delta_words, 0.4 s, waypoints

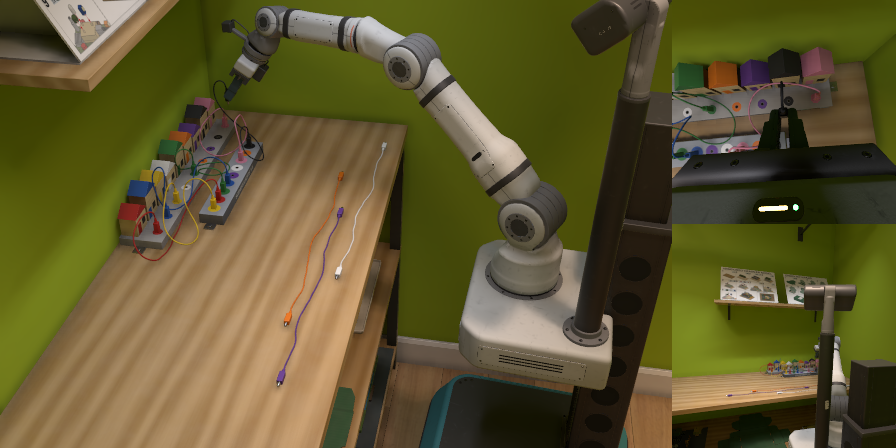R -266 931 1895, -52 85 10, 22 2 97, 10. Base. Camera 1080, -1 57 82, 100 1 0

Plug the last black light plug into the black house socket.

R left 32 down 78 away 12 tipaway 2 ccw 2 tipleft 3 close 9
